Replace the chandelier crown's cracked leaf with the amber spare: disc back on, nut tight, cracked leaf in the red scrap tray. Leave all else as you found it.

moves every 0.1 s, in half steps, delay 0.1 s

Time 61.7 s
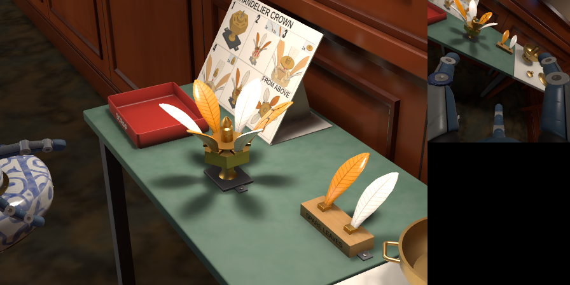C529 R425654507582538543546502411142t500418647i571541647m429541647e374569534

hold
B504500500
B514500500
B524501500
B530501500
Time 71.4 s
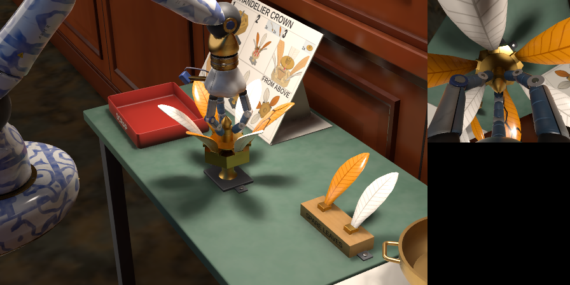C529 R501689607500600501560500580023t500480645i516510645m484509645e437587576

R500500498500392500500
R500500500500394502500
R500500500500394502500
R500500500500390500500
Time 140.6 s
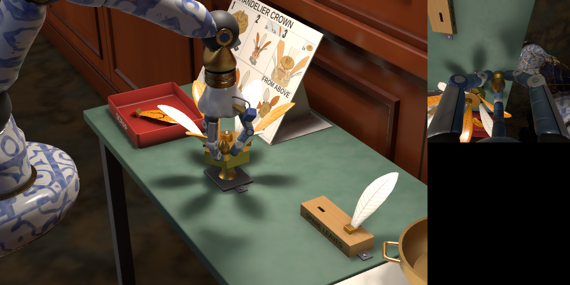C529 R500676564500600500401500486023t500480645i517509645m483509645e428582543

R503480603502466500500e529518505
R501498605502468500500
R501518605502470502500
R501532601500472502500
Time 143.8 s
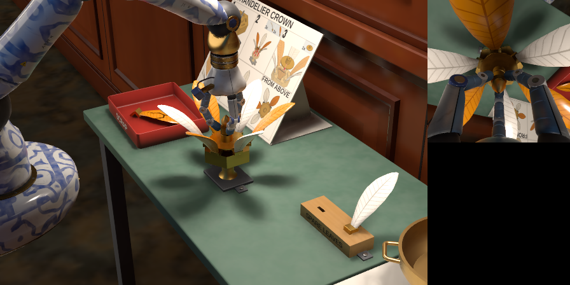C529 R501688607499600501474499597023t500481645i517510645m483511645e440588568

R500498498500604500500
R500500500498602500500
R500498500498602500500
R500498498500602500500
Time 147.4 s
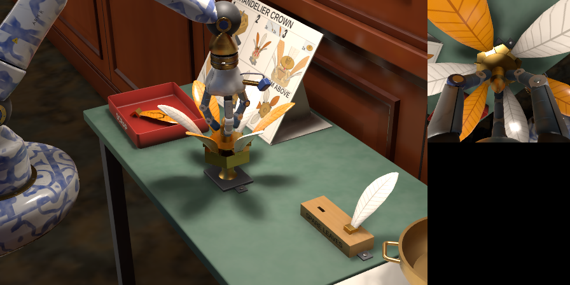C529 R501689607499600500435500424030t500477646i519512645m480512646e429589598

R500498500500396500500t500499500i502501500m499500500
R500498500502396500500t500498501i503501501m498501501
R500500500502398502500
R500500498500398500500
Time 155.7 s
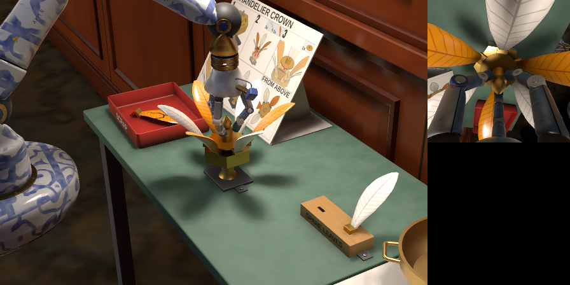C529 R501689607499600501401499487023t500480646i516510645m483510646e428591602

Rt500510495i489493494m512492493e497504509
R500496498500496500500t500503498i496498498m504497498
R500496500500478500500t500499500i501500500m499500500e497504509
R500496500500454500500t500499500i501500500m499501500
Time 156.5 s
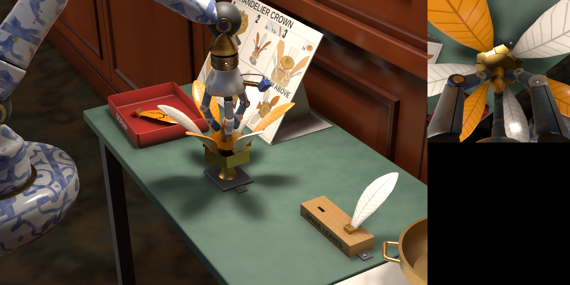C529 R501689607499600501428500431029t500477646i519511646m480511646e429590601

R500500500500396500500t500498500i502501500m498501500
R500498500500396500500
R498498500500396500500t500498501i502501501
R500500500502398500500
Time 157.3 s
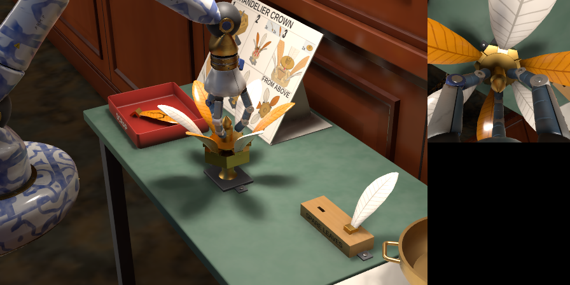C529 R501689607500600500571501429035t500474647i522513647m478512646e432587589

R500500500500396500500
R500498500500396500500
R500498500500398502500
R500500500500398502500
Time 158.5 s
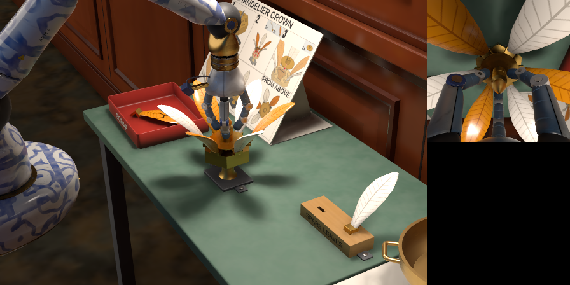C529 R501689607500600501497499600035t500474647i522513647m478512646e438587574

R500500500500398500500
R500500500500398500500
R500498500500396500500
R500500500500396500500
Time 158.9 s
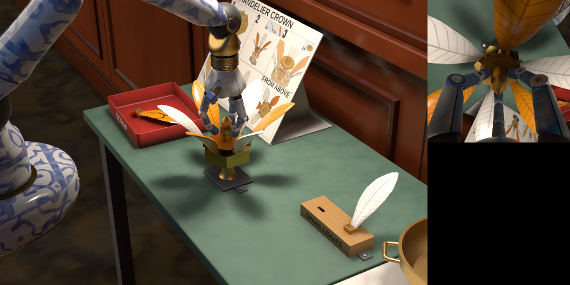C529 R501689607499600501420499561035t500474647i522513647m478512646e440589567

R500500500500398500500
R500500500500398500500e515514467
R500500500500396500500
R500500498502400500500
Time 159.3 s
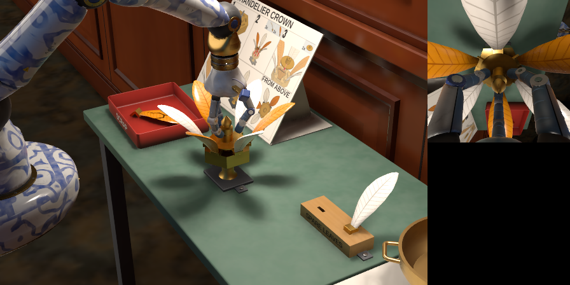C529 R501689607499600500400499496035t500474647i522513647m478512646e443591563

R498500500502418500500
R498500500500440500500
R500500500500470500500e508510487
R500500500500492500500
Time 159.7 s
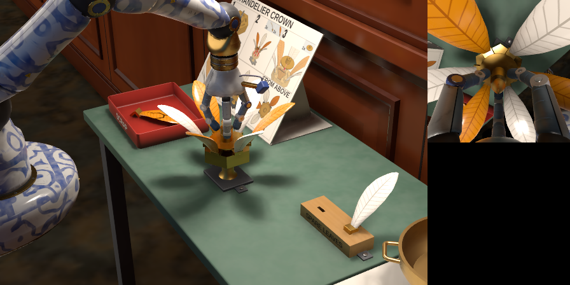C529 R501689607500600500417500444035t500474647i522513647m478512646e445593558

hold
R500500500500500500500
R500500500
Rt500503500i497499500m502499501
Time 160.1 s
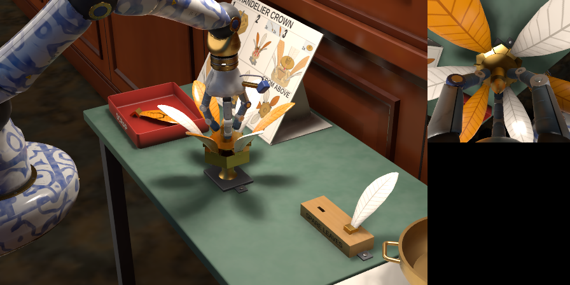C529 R501689607499600501418500443035t500474647i522513647m478512646e445594556

Rt500506500i496497500m503498501
Ri496497500m504498500
Rt500502499i498499499m502499499
Rt500505498i494497497m506497497
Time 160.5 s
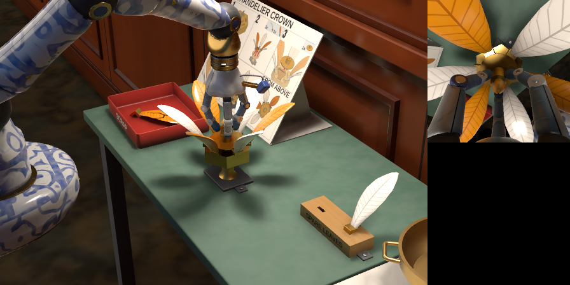C529 R501689607500600501418500443027t500479647i518510646m481511646e445594557

Rt500510495i488493494m513493494
Rt500515493i482490490m518489490
hold
R500498500500504500500
R500498500500522500500i484491491
R500498500500546500500
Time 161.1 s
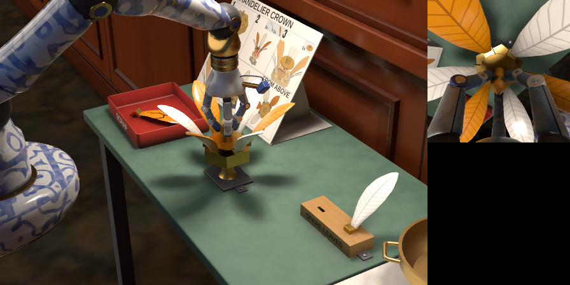C529 R501689607499600501416500446023t500480646i517509645m483510646e445594557

R500498500500572500500
R500498500500594500500
R500496500500602500500
R500496500500604500500
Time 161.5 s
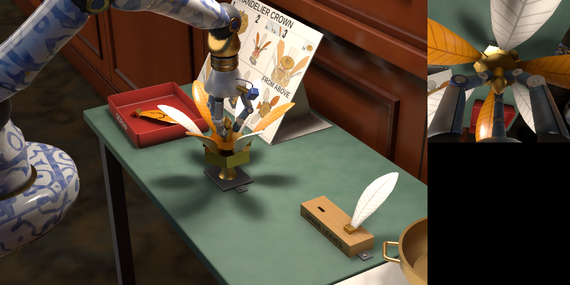C529 R501689607499600501400499492023t500480646i517509645m483510646e443592560

R500496500498604500500
R500496498498604500500
R500496498500602500500
R500496498500604500500
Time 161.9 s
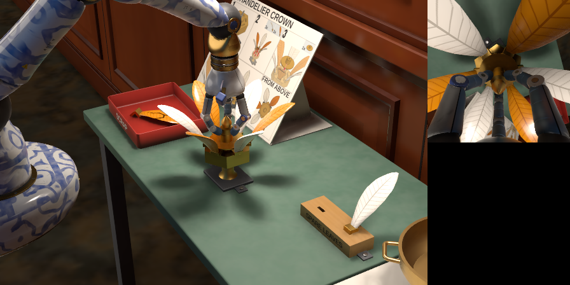C529 R501689607499600500425499566023t500480646i517509645m483510646e441589566

R500496498500606500500
R500496498500604500500
R500496498498602500500
R500496498498604500500
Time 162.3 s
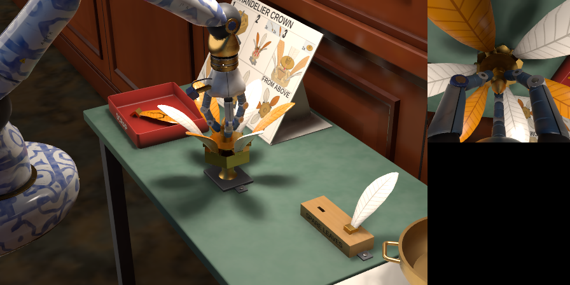C529 R501689607499600501494499600023t500480646i517510645m483510646e438588571

R500496498500604500500
R500496498500604500500
R500496498500604500500
R500496498500604500500i483490491m515488491
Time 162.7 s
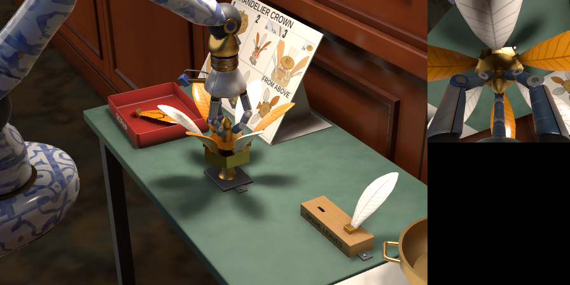C529 R501689607499600501574500567023t500481646i517509646m484511646e436587578

R500496498498604500500
R500494498498604500500
R500494498500604500500
R500496498500604500500
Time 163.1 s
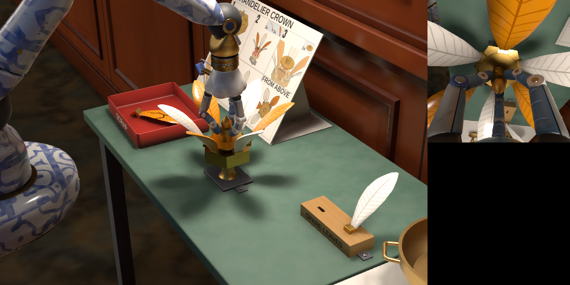C529 R501689607499600501600501494024t500480646i518508646m484511646e434587583

R500496498500604500500i482492490m513487491
R500494498498604500500
R498494498498602500500
R498494500500604498500
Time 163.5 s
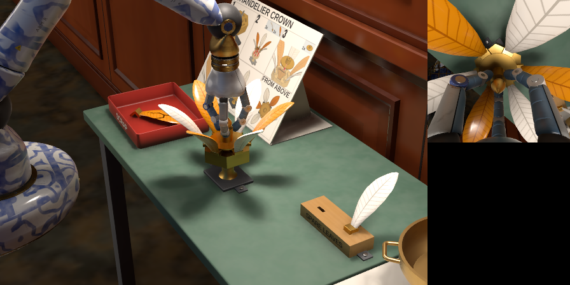C529 R501689607499600501566501425023t500480646i517509645m483509646e433587589

R498494500500604498500
R498494500498604500500
R500494500498604500500
R500494500500604500500
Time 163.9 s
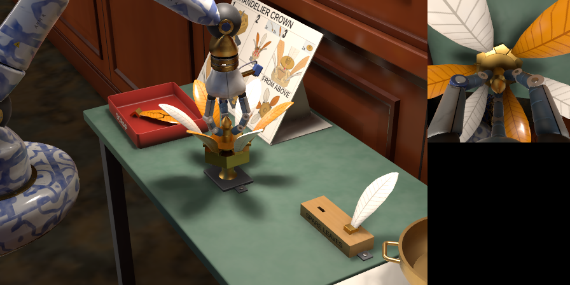C529 R501689607499600500493500400023t500480646i517509645m483509646e431588594

R498494500500604500500
R498494500500604500500
R500494500500604500500
R500494500498600500500
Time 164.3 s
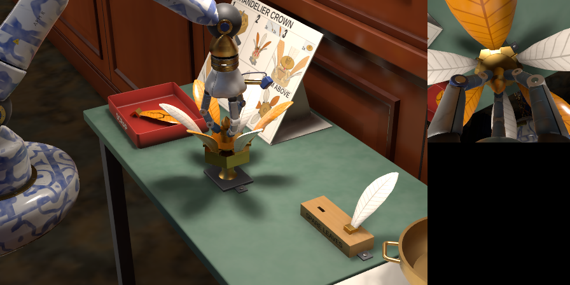C529 R501689607499600501430500428024t500480646i517508645m483510646e429590598

R500494500498582500500i482495491m514487491
R500494498500558500500
R500496498500532500500i480498491m512483491
hold
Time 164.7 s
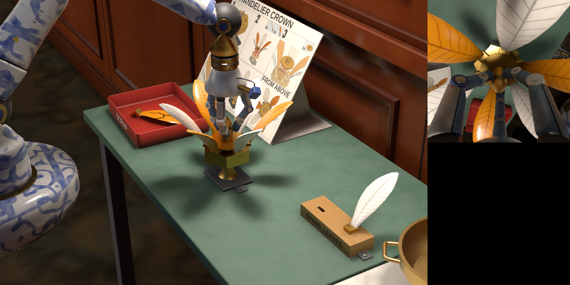C529 R501689607499600501402499481023t500481646i519505645m485512645e428592603

Ri479499491m510481491
hold
R498494498500502500500t500510496i486496494m511489494
Rt500503498i495500498m503495498
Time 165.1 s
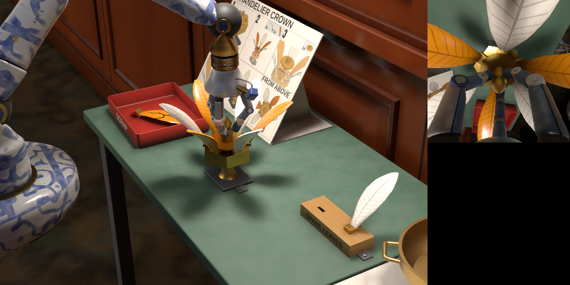C529 R501689607499600501401499485023t500481646i518505645m485512646e428592603

R500494498t500499500i501500500m500501500e496504511
R500492498i501501500m499501500e494506515
R500492500t500499500i502501500m499501500e494504511
R498484500t500498499i502501499m499500499
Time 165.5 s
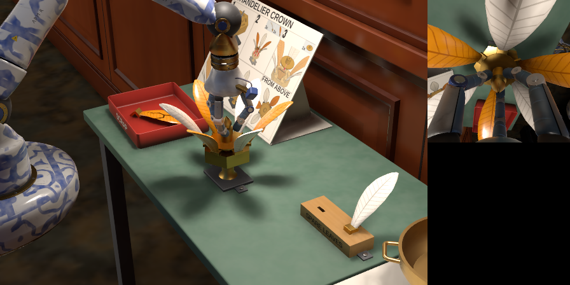C529 R501688607499600501401499486027t500479646i520506646m483514646e427593605

R498472500t500494500i505504500m495502499
R500454500500496498500t500488500i509509501m489504500
R500442500501492494500t500484501i513512501m484506501
R498446498504484487500t500482501i515513501m482507501
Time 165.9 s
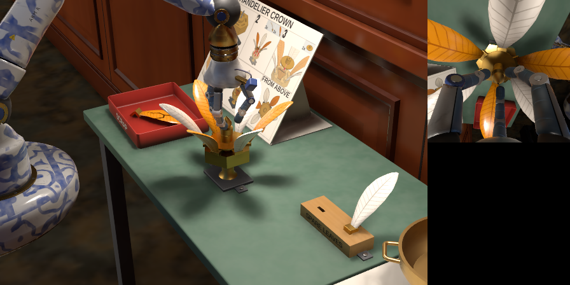C529 R501681607501600501401501484042t500470646i526511646m476516646e424589603

R498454498505476481500t500482500i516512500m482508500
R498460498504472477500
R498466500504472477500t500493500m493504500
R498468500502474477500i503502500
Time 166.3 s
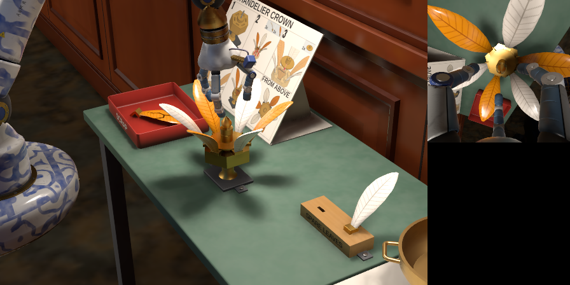C529 R501672607513599505406514470080t500451646i541524646m459524646e417582598

R498470498502474475500
R496472501502474475500
R498474498500474476500
R498474500498474476500
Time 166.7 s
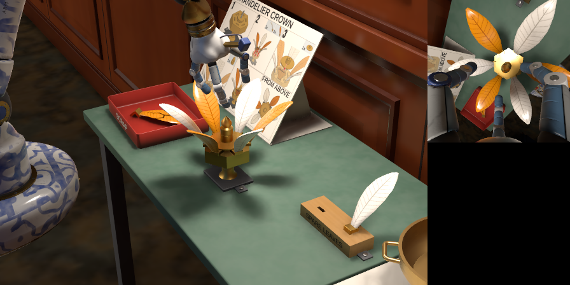C529 R501664607531594513420533450086t500449647i544525646m456525647e406573588

R498474500496476474500
R498472500496476474500
R496472499496476474500
R496474499495476472500
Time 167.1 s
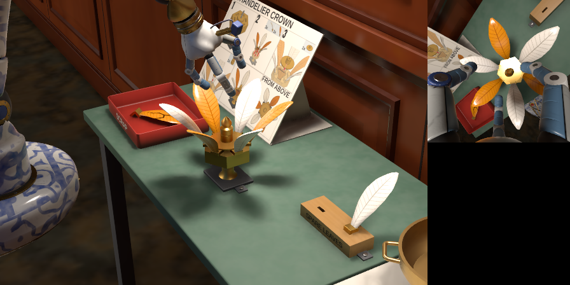C529 R501659607545588517437544437086t500449647i544525646m456525647e401570581

R496474499493478473500
R496472499491478473500
R495470497491478473500
R493468495491480471500
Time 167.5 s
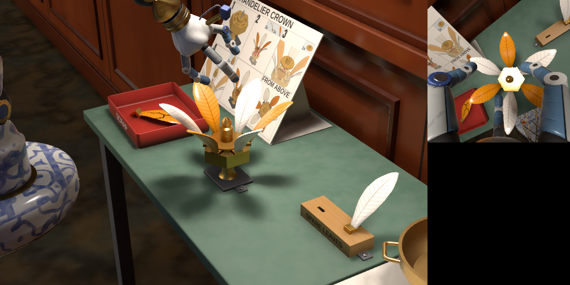C529 R501652607560577522462552423086t500449647i544525646m456525647e393567568

R491466497491482473500
R492468499492484477500
R491474497493490483500
R494484499496494490500
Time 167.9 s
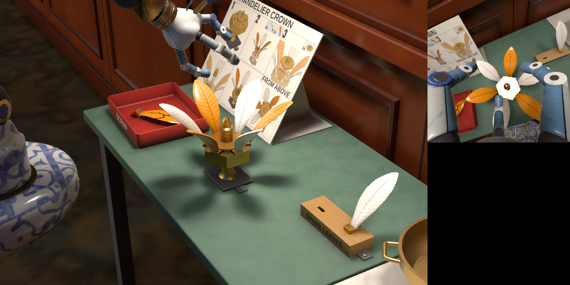C529 R499644606571566527483553417086t500449647i544525646m456525647e388567559

hold
hold
hold
hold
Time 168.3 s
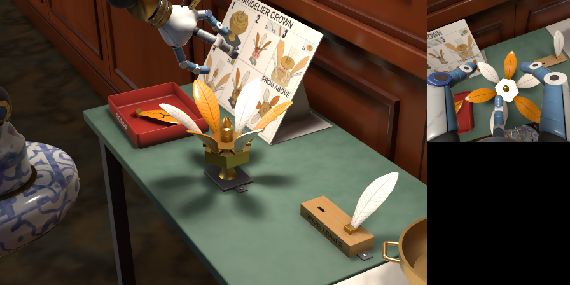C529 R499643606572564527485552416086t500449647i544525646m456525647e387567558

hold
hold
hold
hold
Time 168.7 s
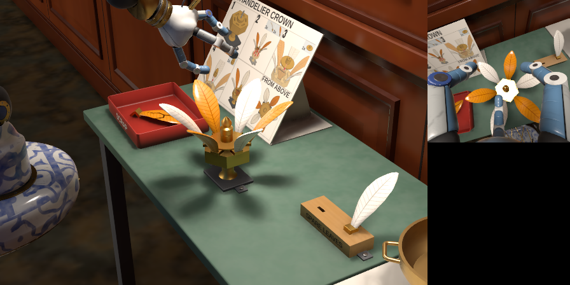C529 R499643606572564527485552416086t500449647i544525646m456525647e387567559

hold
hold
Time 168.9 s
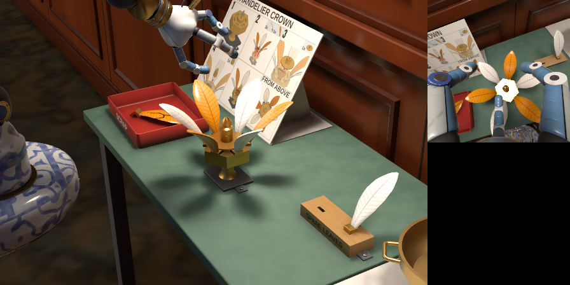C529 R499643606572564527485552416086t500449647i544525646m456525647e387567559

hold
hold
hold
hold
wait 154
done
